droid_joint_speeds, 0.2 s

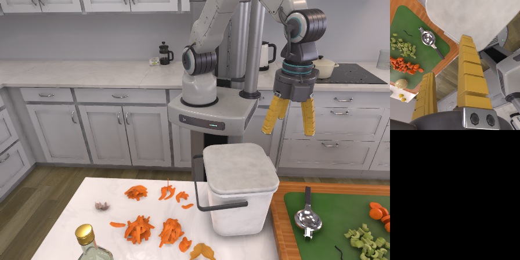R joints -53 30 92 59 64, 327 350 263, 0 -1 -100, -20 -98 1, 88. Torso joints 536. Camera 945 373 599, -79 -35 -51, -40 92 -2

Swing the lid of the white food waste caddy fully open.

[-0.26, 0.53, -0.46, -0.08, 0.64, 0.13, 0.000]
